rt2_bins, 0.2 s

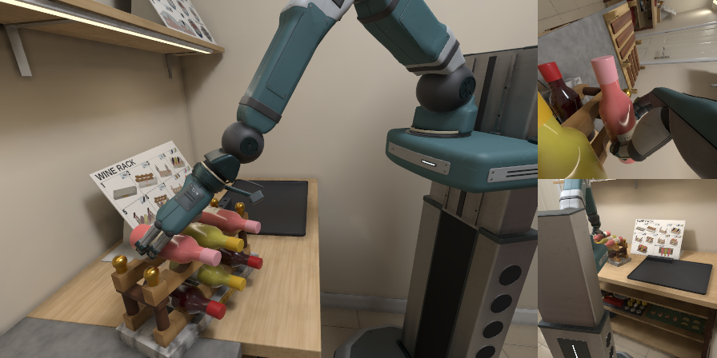R 703 138 193, 52 -39 -76, 56 83 -4, 43, tips 14 18 124, 22 76 125, 5 77 125. Base. Camera 561 595 462, -12 -93 -34, -99 15 -4

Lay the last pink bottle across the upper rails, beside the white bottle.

0 128 128 117 128 128 128 180 128 128 128 128 128 128 128 128 128 128 128 128
